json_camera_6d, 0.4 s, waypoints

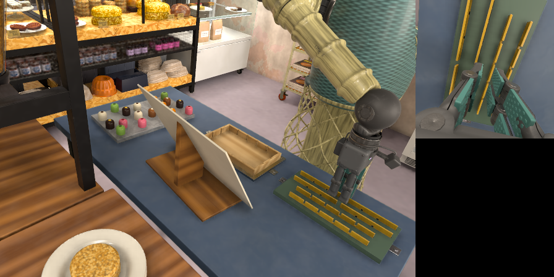R 338 130 792, -9 83 55, -71 34 -62, 18. Camera 586, 10 -84 -54
{"arm": {"position": [0.338, 0.130, 0.792], "rotation": [0.697, 0.445, -0.561, -0.711, 0.336, -0.617], "gripper": 0.018}}

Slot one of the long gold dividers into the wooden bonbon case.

{"arm": {"position": [0.322, 0.171, 0.811], "rotation": [0.700, 0.440, -0.562, -0.709, 0.334, -0.621], "gripper": 0.018}}
